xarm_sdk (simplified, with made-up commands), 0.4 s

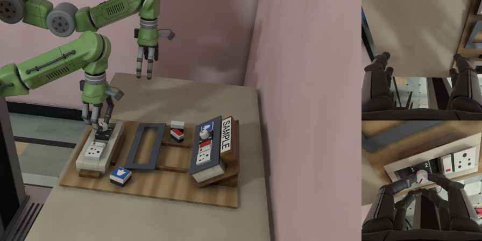R 355 -77 87, 0 0 -100, -28 -96 0, 17, tips 18 -16 145, 18 18 145, -18 4 145, -18 -4 145. L 454 220 150, 0 0 -100, 0 -100 0, 126, tips 18 74 147, 18 -74 147, -18 -74 147, -18 74 147. Base. Camera 677 -1062 805, -6 82 -56, 99 11 6
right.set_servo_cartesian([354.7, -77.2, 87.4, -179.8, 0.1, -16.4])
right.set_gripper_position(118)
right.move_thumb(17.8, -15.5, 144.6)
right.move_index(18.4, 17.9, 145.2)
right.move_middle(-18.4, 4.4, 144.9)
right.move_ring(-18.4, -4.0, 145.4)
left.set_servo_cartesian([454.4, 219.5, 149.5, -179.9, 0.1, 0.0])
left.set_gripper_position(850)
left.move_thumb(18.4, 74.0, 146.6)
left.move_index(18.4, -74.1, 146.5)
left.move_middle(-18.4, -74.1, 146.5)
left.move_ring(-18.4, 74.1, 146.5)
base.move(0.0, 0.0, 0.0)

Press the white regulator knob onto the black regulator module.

right.set_servo_cartesian([354.5, -76.6, 77.6, -179.8, 0.1, -16.6])
right.set_gripper_position(19)
right.move_thumb(18.2, 25.7, 115.2)
right.move_index(18.4, -37.2, 97.5)
right.move_middle(-18.4, -44.3, 92.2)
right.move_ring(-18.4, 46.8, 89.0)
left.set_servo_cartesian([454.6, 219.5, 149.4, -180.0, 0.1, 0.0])
base.move(0.0, -0.1, 0.0)
